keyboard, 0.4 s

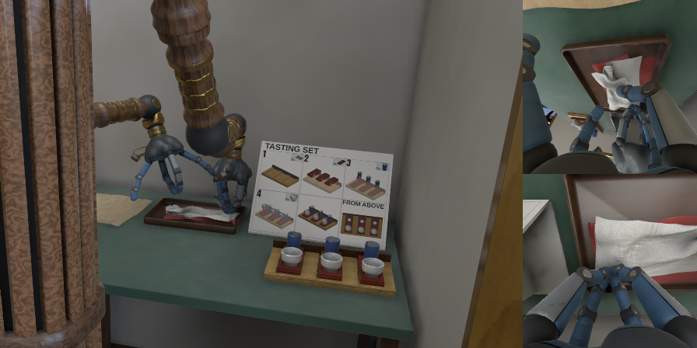R -68 588 1564, 0 100 0, -57 0 82, 0, tips 0 -8 179, 11 0 180, 0 7 181, -11 -1 180. L -246 521 1538, 38 88 -28, -40 43 81, 40, tips 0 30 179, 139 0 161, 0 -30 179, -139 0 161. Base. Camera 617, 2 28 96, 100 -6 0

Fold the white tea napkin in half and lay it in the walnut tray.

L> a3 f5 w5 k2 e3 l2
